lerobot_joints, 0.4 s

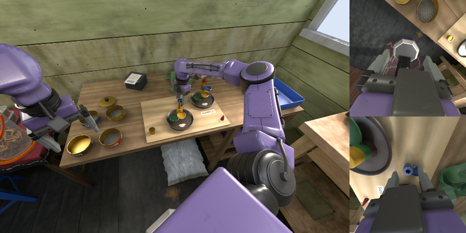R joints 115 59 47 75 -46 -86 -51, 569 -466 58, 0 0 -100, 99 -10 0, 54. L joints 151 10 46 94 -3 -87 74, 472 38 267, 0 0 -100, 0 -100 0, 94. Torso joints 710. Camera 130 -50 604, 50 -42 -76, -63 -77 1
{"right_j1.pos": 115.3, "right_j2.pos": 59.1, "right_j3.pos": 46.6, "right_j4.pos": 74.8, "right_j5.pos": -46.3, "right_j6.pos": -86.4, "right_j7.pos": -50.9, "right_grip.pos": 57, "left_j1.pos": 151.3, "left_j2.pos": 9.9, "left_j3.pos": 46.1, "left_j4.pos": 94.0, "left_j5.pos": -3.3, "left_j6.pos": -86.9, "left_j7.pos": 74.1, "left_grip.pos": 100, "t1.pos": 709.9}

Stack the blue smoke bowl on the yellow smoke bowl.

{"right_j1.pos": 112.8, "right_j2.pos": 58.4, "right_j3.pos": 46.1, "right_j4.pos": 74.0, "right_j5.pos": -47.3, "right_j6.pos": -82.9, "right_j7.pos": -52.4, "right_grip.pos": 57, "left_j1.pos": 151.4, "left_j2.pos": 10.0, "left_j3.pos": 46.1, "left_j4.pos": 94.0, "left_j5.pos": -3.3, "left_j6.pos": -86.9, "left_j7.pos": 74.1, "left_grip.pos": 100, "t1.pos": 709.9}
